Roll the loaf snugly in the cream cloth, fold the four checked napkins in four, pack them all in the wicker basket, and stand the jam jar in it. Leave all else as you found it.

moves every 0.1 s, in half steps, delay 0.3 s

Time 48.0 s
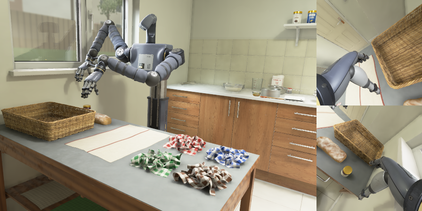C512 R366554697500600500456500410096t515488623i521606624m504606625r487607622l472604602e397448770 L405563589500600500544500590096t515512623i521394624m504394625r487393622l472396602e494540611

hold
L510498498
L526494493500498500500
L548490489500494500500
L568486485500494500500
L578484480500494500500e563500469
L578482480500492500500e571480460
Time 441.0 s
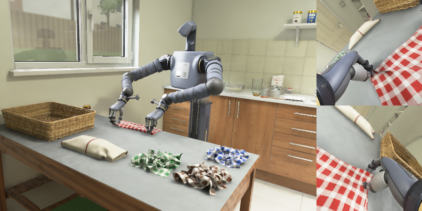C512 R438611621493599491443489418037t515521625i524573626m507573625r490540566l478539560e443551725 L494613583490599489567515573000t515462625i525451625m507448627r490457556l478458551e580542564

R539482537484498510500
R549494547480498512500
R553496553476496515500e520520570
R553496553476496517500e523520567
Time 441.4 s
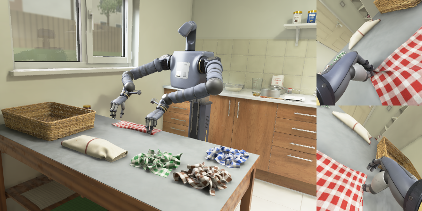C512 R441602624490598485445482419055t515512625i524582626m507583625r490540566l478539560e443549730 L494613583490599489567515573000t515462625i525451625m507448627r490457556l478458551e579542564

R555496551476496515500e527522563
R557498549476496515500e531524559
R559504539476498515500e533530545
R565512527478498514500
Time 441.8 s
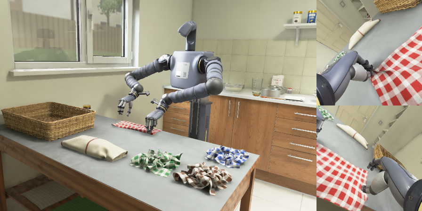C512 R450601633481594471449465421060t515509625i524584626m507585625r490540566l478539560e447553744 L494613583490599489567515573000t515462625i525451625m507448627r490457556l478458551e579542564

R572520510478498514500
R578526498476500515500
R580530494476500515500
R580530494476500515500e552562481
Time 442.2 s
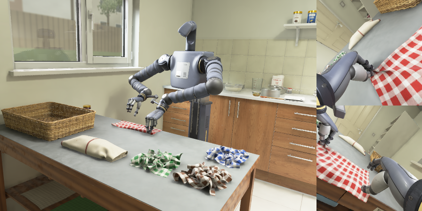C512 R464601642471584453456445429060t515509625i524584626m507585625r490540566l478539560e454560754 L494613583490599489567515573000t515462625i525451625m507448627r490457556l478458551e579542564

R580528494476500515500e551558475
R578528492478500514500e553556473
R572528484480500512500e553552467
R565524473480502512500e553548457
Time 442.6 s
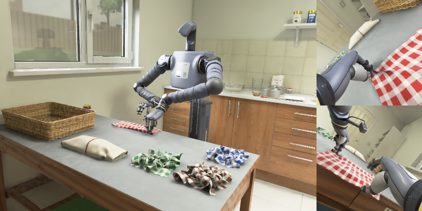C512 R478606641464573441462431438060t515509625i524584626m507585625r490540566l478539560e465574752 L494613583490599489567515573000t515462625i525451625m507448627r490457556l478458551e579542564

R557522461482502512500e553544447
R551522453484502510500e551540443
R545522449486504508500e551534439
R545522449486504508500e551530437
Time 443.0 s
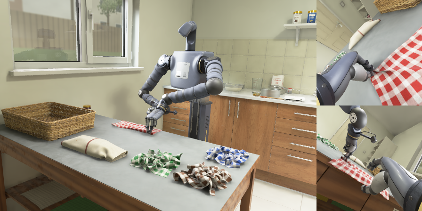C512 R496612637456556430470417452060t515509625i524584626m507585625r490540566l478539560e476585745 L494613583490599489567515573000t515462625i525451625m507448627r490457556l478458551e579542564

R547522449486504510500
R545522451486502508500
R537516459490502506500
R525512471492502504500
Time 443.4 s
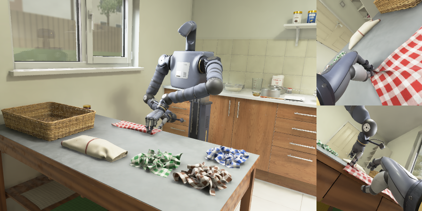C512 R506616626451544425475410463060t515509625i524584626m507585625r490540566l478539560e487593732 L494613583490599489567515573000t515462625i525451625m507448627r490457556l478458551e579542564

R512506486
R504502496500500502500
hold
hold
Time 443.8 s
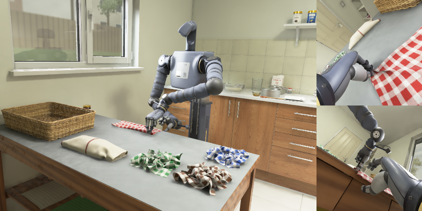C512 R514619617447535423480406471060t515509625i524584626m507585625r490540566l478539560e498597721 L494613583490599489567515573000t515462625i525451625m507448627r490457556l478458551e579542564

R496500494t500506500i500496500m500496500
R492500486m500495500
R488500480t500506500i500495500m500495500
R485500476i500498500m500498500
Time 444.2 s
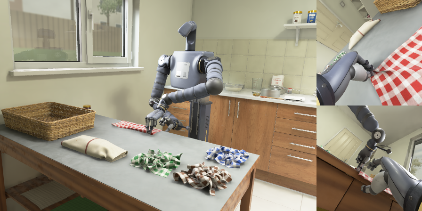C512 R515620617447534423481406471060t515509625i524584626m507585625r490540566l478539560e498597720 L494613583490599489567515573000t515462625i525451625m507448627r490457556l478458551e579542564

R485500474t501514498i499493499m500494499r500500498l501501498
R485500474t500504499i500497499m500497499r500500499l501500500
R488496478t500498500i500499500m500499500r500500501
R490492484t499493501i501502501r500500501l500500501
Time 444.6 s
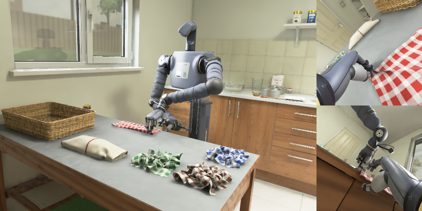C512 R512620613447535423481406471048t515516625i524579626m507579625r490540566l478539560e498596717 L494613583490599489567515573000t515462625i525451625m507448627r490457556l478458551e579542564

R494488492
R498484498
R500482500
R500482500
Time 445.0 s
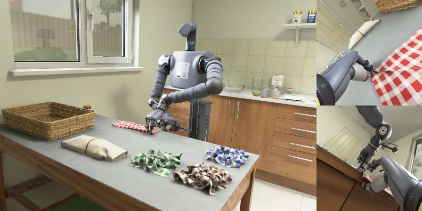C512 R510619609447535423481406471042t515519624i523576625m507577625r490540566l479539559e497596714 L494613583490599489567515573000t515462625i525451625m507448627r490457556l478458551e579542564

R500482500
R500484500
R500488500
R500490500
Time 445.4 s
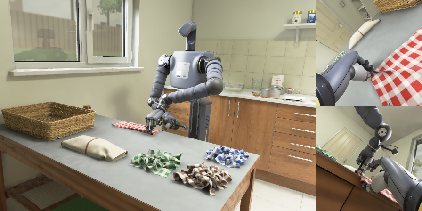C512 R509615608447535423481406471045t515517624i524577626m507577625r490540566l479539559e496595715 L494613583490599489567515573000t515462625i525451625m507448627r490457556l478458551e579542564

hold
hold
hold
Rt500506500i500494500m500495500
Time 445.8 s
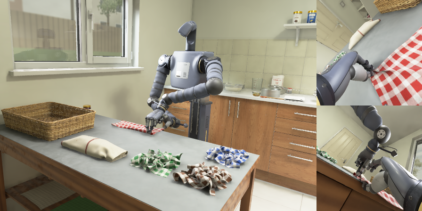C512 R509612608447535423481406471045t515517625i524577626m507577625r490540566l479539559e495595716 L494613583490599489567515573000t515462625i525451625m507448627r490457556l478458551e579542564

hold
Rt500506500i500493500m500495500
Rt500505500i500493500m500495500
Rt500505500i500493500m500495500
Rt500506499i500493499m500495500
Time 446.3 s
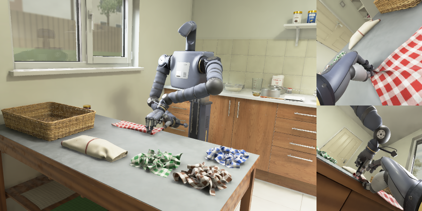C512 R509612608447535423481406471036t515521625i524572626m507573625r490540566l479539559e495595716 L494613583490599489567515573000t515462625i525451625m507448627r490457556l478458551e579542564

Rt500507499i500493499m500495500
Ri500494500m500495500
R498498498t500506500m500495500
Rt500506500i499495500m500495500
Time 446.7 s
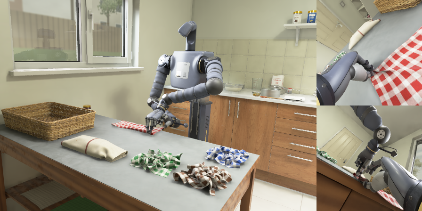C512 R509612608447535423481406471028t515523625i524564626m507567625r490540566l479539559e495595716 L494613583490599489567515573000t515462625i525451625m507448627r490457556l478458551e579542564

R498498498498500500500t500507500i499494500m500495500
Rt500509499i500494500m500495500
Rt500511499i500494500m500495500
Rt500512499i500494499m500495500
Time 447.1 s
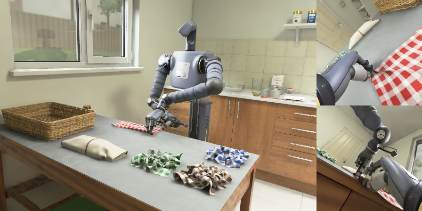C512 R510612608447535423480406471019t515525625i524557626m507560625r490540566l479539559e495595716 L494613583490599489567515573000t515462625i525451625m507448627r490457556l478458551e579542564

Ri500494499m500495500
R496498496t501513498m500495500
Rt501514498m500495500
Rt501514498m500495500
